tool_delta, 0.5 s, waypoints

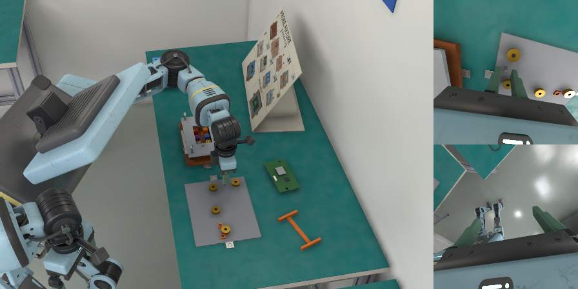R -287 990 620, 0 100 0, -29 0 -96, 110. L 32 1298 1177, 0 100 0, 19 0 -98, 22. Base. Camera 1337, 0 70 72, 100 0 0

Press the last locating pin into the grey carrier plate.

R500500500 L500500514 B500500500
